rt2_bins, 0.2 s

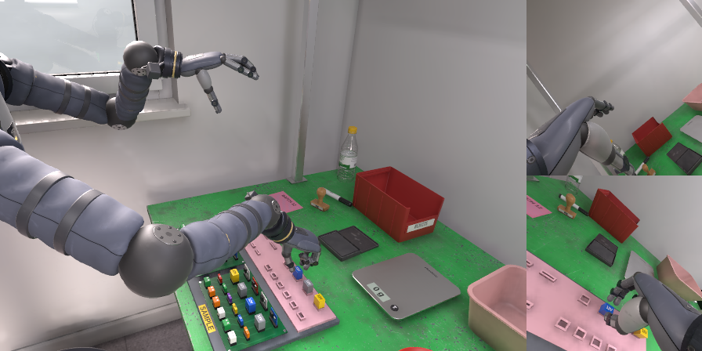R 657 -249 812, 3 0 -100, 100 -5 3, 19, tips 15 30 125, 24 63 125, 7 64 125, -10 40 66, -21 39 59. L 587 -26 1191, 64 -18 -74, -72 20 -67, 96, tips 15 12 123, 21 -106 124, 4 -106 125, -13 -107 122, -28 -104 102. Base. Camera 239 -823 1421, 42 78 -46, 89 -46 3

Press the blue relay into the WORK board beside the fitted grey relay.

0 128 128 123 128 128 128 206 128 128 128 128 128 128 128 128 128 128 128 128 128 128 128 128 128 128 128 128 128 0 128 128 128 128 128 128 128 128 128 128 128 128 128 128 128 128 128 128
